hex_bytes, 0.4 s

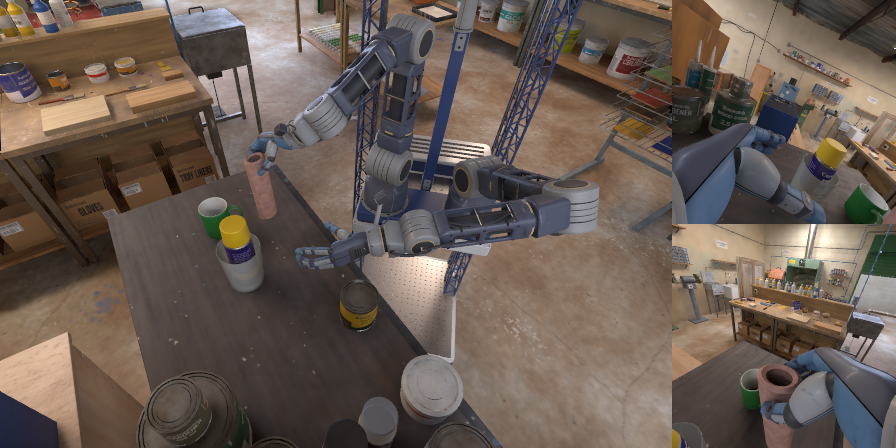R -191 557 714, -52 76 -40, -61 0 79, 32, tips 11 18 104, 18 62 105, 4 64 105, -11 62 102. L -44 595 515, -79 28 54, 57 1 82, 81, tips 13 11 103, 17 -86 105, 3 -90 105, -10 -90 103. Camera 803, 0 73 69, 100 0 0

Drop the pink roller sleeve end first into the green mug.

B97A727E3778847873CAF8108167F28007DF7F67FE7E17FA800800800802802803800800800000800800800800800800800800800800800800
